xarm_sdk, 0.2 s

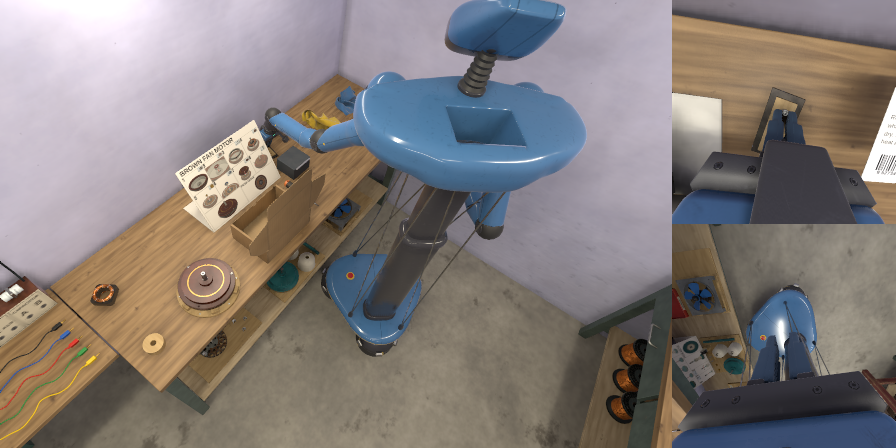R 200 -198 99, 0 0 -100, -56 -83 0, 17. L 524 626 30, 16 18 -97, 75 -67 0, 8. Base. Camera -843 496 1380, 55 -12 -83, -5 -99 11
right.set_servo_cartesian([200.4, -198.2, 99.3, 180.0, -0.2, -34.2])
right.set_gripper_position(153)
left.set_servo_cartesian([524.2, 626.0, 30.5, -179.9, -14.2, 48.2])
left.set_gripper_position(71)
base.move(0.0, 0.0, 0.0)

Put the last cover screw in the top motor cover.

right.set_servo_cartesian([200.6, -198.1, 112.9, 180.0, -0.2, -34.2])
left.set_servo_cartesian([524.3, 626.2, 43.6, -179.9, -14.2, 48.2])
left.set_gripper_position(0)
base.move(0.0, 0.1, 0.0)
